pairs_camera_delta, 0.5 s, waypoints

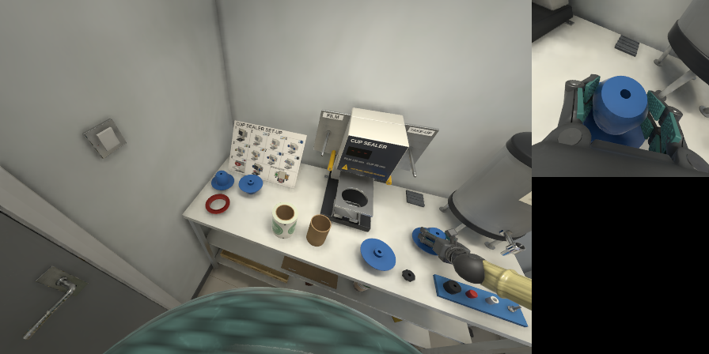R 712 252 832, 29 -15 95, 95 20 -26, 74. Base. Camera 841, 0 -70 -72

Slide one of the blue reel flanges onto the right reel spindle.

position x=-35 y=-48 z=-64 rotation rx=-5.5 ry=-0.1 rz=-32.4 grip=-10 | base forward=+0 left=+0 turn_left=+0.0
